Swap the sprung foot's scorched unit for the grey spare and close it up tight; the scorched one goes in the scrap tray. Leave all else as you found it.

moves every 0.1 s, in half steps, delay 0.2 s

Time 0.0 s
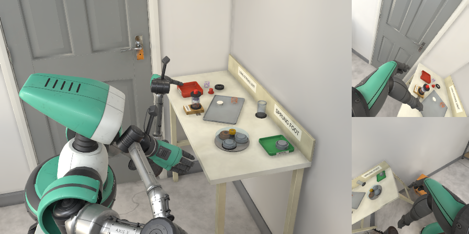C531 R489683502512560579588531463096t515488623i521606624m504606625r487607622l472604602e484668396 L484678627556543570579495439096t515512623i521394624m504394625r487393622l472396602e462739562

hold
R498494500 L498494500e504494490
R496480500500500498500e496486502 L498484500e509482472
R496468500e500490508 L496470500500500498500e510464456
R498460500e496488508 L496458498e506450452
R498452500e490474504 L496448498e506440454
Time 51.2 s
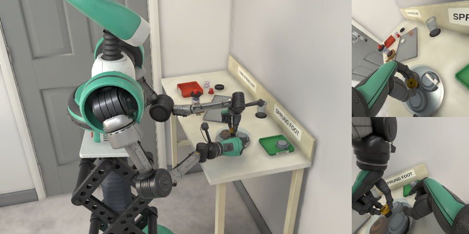C531 R557735594537541583592474471021t515522624i515572625m506543574r490540566l479539560e471707493 L555734618501600500515500401024t514473624i524435625m506434625r490457556l478458551e475702610

hold
Lt500491498i499504499m500503499
Lt499500500i500501500m500501500
L497502501t500501500i500499500m500499500
L497502501498508499500t500502500i500498500m500498500
L497500501498530499500t500502500i500498500m500497500e483514537
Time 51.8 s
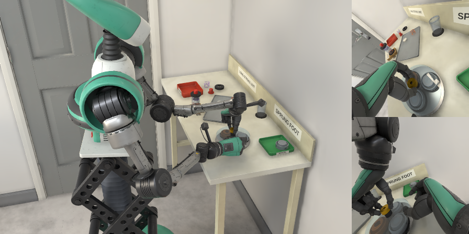C531 R557735594537541583592474471021t515522624i515572625m506543574r490540566l479539560e471706493 L555734618500600501517501402025t515474624i524434625m506433625r490457556l478458551e476701608

L499498502500554500500t500502500i500498500m500497500e469520566
L499498502500584500500t500506500i500492500m500494500r500500503l501502502
L499498502498604499500i499493500r500501503l500501503e435524594
L499498502498616499500m500496500r500502507l501502506e433512612
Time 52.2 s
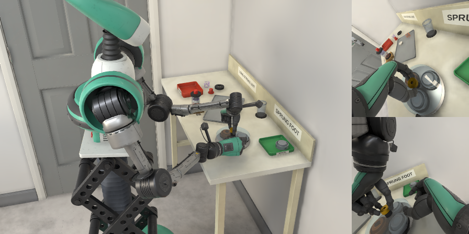C531 R556735594537541583592474471021t515522624i515572625m506543574r490540566l479539560e471706493 L554734618500600501499501400031t515476624i524431625m506430625r490457556l478458551e472703614

L501498503498618499500r500501505l500501504
L500498500498618499500
L500496500497618498500m501499500r500500502l500500502e454472606
L500496500497618498500r500500502
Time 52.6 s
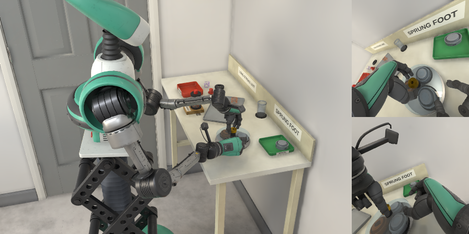C531 R556735594537541583592474471021t515522624i515572625m506543574r490540566l479539560e471706493 L554734618500600501429500430042t515481624i523424625m506425625r490459562l479460556e460706635

L502494501497616498500r500500502
L502496501497616498500r500500502l500500501
L503496502497616498500
L504494505495616497500
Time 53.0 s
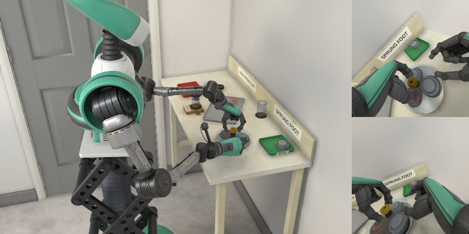C531 R556735594537541583592474471021t515522624i515572625m506543574r490540566l479539560e471706493 L554735617499600501400499506042t515481624i523424625m507424625r490459564l478460558e454699655

L503494502495616497500r500501501l501500501
L504494501497616498500
L504496498497618498500l501501501
L501496498498618499500
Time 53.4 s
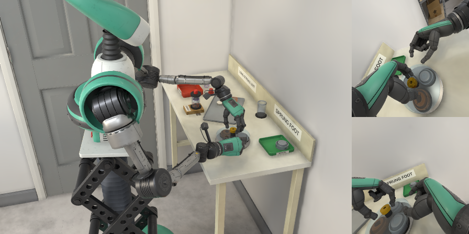C531 R556735594537541583592474471021t515522624i515572625m506543574r490540566l479539560e471706493 L553735618499600501437499577042t515481624i523424625m507424625r490459566l478460559e461689663

L499496497498618499500
L501496498498618499500
L501496498500618500500
L501498498500618500500
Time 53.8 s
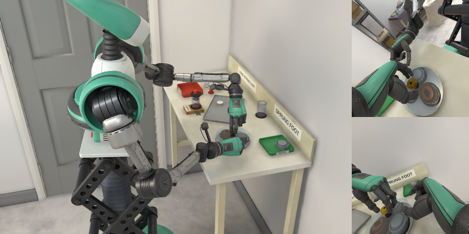C531 R556735594538541583592474471021t515522624i515572625m506543574r490540566l479539560e471706493 L553735618501600501515499599042t515481624i523424625m507424625r490460566l479461560e479683655

L500498500501614498500
L502496501503590499500
L503496502502560501500
L504498501502530501500
